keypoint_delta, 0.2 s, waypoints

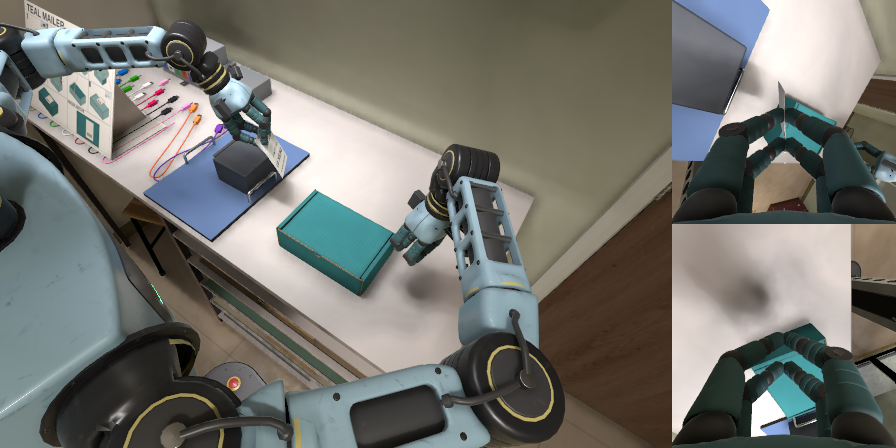R 161 583 380, -20 98 -2, -79 -17 -59, 0, tips 19 -6 130, 19 7 130, -19 6 130, -19 -7 130. L -145 515 630, 51 86 -4, 86 -51 -7, 0, tips 19 6 131, 19 -5 131, -19 -4 131, -19 7 130. Base. Camera 1591, 3 80 61, 100 -3 0

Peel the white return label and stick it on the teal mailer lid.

R500500500501500501501500501t500502499i500497499m500497498r500504499 L580505406498497560493502544t500492496i500512494m500512494r500487494 B500500500
